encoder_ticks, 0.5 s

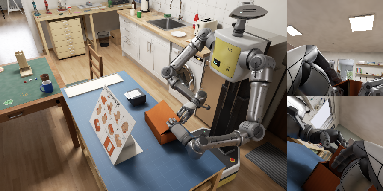R joints 47 16 -98 103 -38 -85 102, 509 133 78, 64 21 -74, 70 24 67, 54, tips 13 16 134, 25 85 136, 6 86 135, -11 84 131. L joints 22 31 -9 80 136 -69 -48, 592 146 141, -20 -94 -26, -58 33 -75, 2, tips 16 -32 133, 24 -48 133, 8 -52 134, -12 -54 131. Torso joints 805. Base. Camera 1137 894 992, -34 -73 -59, -90 43 -1
2588,2234,937,3225,1620,1076,3205,54,13,16,134,25,85,136,6,86,135,-11,84,131,2296,2404,1944,2961,3594,1266,1501,2,16,-32,133,24,-48,133,8,-52,134,-12,-54,131,805,0,0,2048

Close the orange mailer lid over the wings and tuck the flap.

2585,2235,937,3221,1620,1081,3207,54,13,16,134,25,85,136,6,85,136,-12,90,131,2294,2402,1940,2951,3589,1259,1498,0,8,-68,117,20,-35,125,5,-39,125,-12,-48,128,805,0,0,2048
